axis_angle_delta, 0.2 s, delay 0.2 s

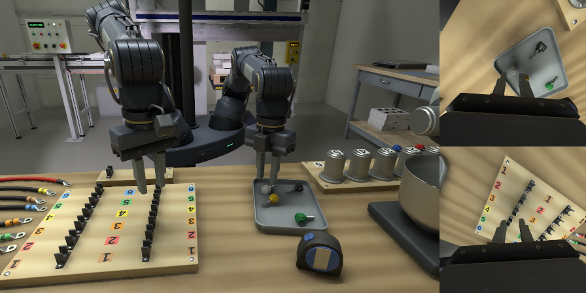R 505 -450 961, 0 0 -100, 0 -100 0, 27. L 570 -178 905, 6 -4 -100, 99 15 5, 27. Camera 914 -628 1231, -69 59 -41, 65 76 1

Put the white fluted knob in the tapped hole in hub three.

right position: 0.0 0.0 0.0
left position: 0.1 0.1 -1.3; rotation: 0.03 0.06 -1.00 1.5
